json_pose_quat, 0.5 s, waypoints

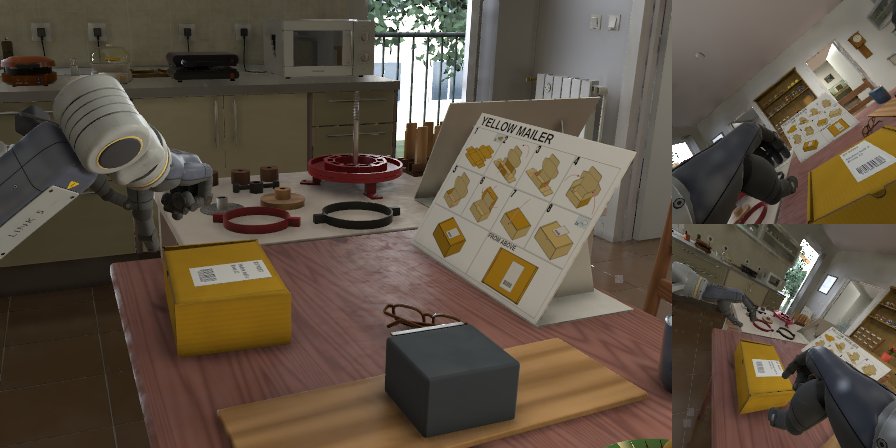R 379 -75 964, 4 37 -93, 53 78 34, 30, tips 15 16 124, 15 78 126, 6 44 74, -10 40 66, -22 39 60. L 368 204 932, 74 2 -67, -67 -2 -74, 27, tips 15 -26 125, 21 -68 125, 4 -68 126, -13 -68 122, -28 -70 109. Base. Camera 344 -913 1219, 27 92 -30, 96 -28 1
{"right": {"position": [0.379, -0.075, 0.964], "rotation": [0.032, -0.275, -0.942, -0.189], "gripper": 0.030, "thumb": [0.015, 0.016, 0.124], "index": [0.015, 0.078, 0.126], "middle": [0.006, 0.044, 0.074], "ring": [-0.010, 0.040, 0.066], "little": [-0.022, 0.039, 0.060]}, "left": {"position": [0.368, 0.204, 0.932], "rotation": [0.289, -0.655, 0.637, -0.284], "gripper": 0.027, "thumb": [0.015, -0.026, 0.125], "index": [0.021, -0.068, 0.125], "middle": [0.004, -0.068, 0.126], "ring": [-0.013, -0.068, 0.122], "little": [-0.028, -0.070, 0.109]}, "base": [0.000, 0.000, 0.000]}

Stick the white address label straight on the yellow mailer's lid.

{"done": true}
